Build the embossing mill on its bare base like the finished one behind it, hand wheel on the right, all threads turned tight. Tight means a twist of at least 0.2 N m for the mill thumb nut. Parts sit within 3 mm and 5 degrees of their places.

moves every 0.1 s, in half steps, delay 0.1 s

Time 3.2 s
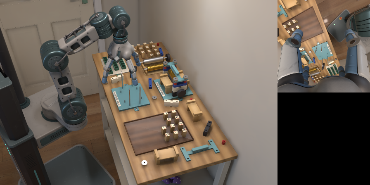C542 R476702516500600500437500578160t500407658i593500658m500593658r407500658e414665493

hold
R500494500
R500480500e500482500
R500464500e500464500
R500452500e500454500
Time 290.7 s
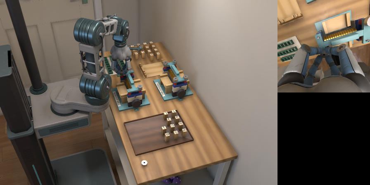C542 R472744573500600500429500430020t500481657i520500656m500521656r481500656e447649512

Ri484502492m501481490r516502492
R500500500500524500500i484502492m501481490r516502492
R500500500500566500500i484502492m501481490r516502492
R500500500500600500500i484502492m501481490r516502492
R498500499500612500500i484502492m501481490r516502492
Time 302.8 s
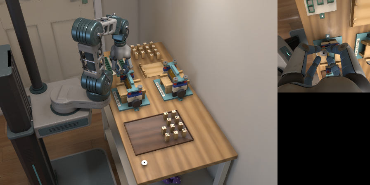C542 R472743572500600500586500449033t500474657i526500657m500526657r474500657e445649511

R500500500498382499500
R500500500498382499500
R500500500500384500500
R500500500499384502500
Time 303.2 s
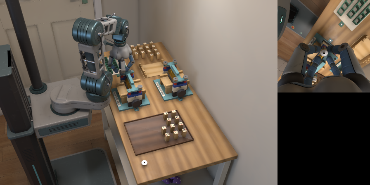C542 R472743572500600500595500530033t500474657i526500657m500526657r474500657e446649512

R500500500500384500500
R500500500500384500500
R500500500500382500500
R500500500500382500500
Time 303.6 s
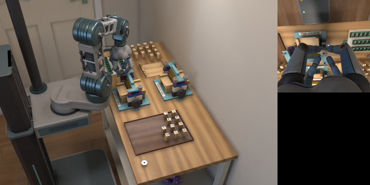C542 R472743572500600500542500591033t500474657i526500657m500526657r474500657e446649511

R500500500500384500500
R500498500500384500500
R500500500500382500500
R500500500500382500500
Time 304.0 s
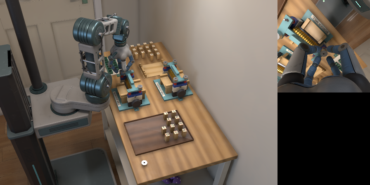C542 R472743572500600500461500592033t500474657i526500657m500526657r474500657e446649511

R500500500501384498500
R500500500501384498500
R500502500500384500500
R500504500500384500500
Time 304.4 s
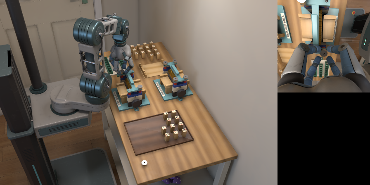C542 R472743572500600500406500533033t500474657i526500657m500526657r474500657e447649511

R500506500500382500500
R498506499500382500500t500504500i495500500m500495500r505500500
R500504500500384500500
R500500500501408498500t500505500i495500500m500495500r505500500
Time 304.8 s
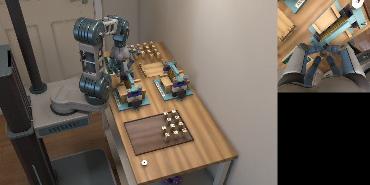C542 R472744572500600500412499452031t500475657i526500657m500525658r475500657e447649512

R500498500501452498500t500501499i498500499m500498499r502500499
R500500500t500506497i491500496m500491496r509500496
Rt500510496i485500493m500485493r515500493
Rt500508497i488500495m500488495r513500494
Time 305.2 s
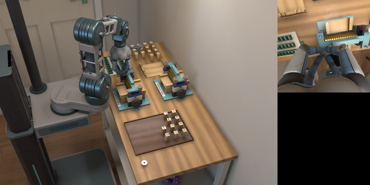C542 R472744572500600500440500420022t500479656i520500656m500520657r479500657e447649512

R500500500500508500500m500489495
R500500500500546500500
R500500500500590500500
R500500500500612500500t500508496i489500494m500488494r513500494
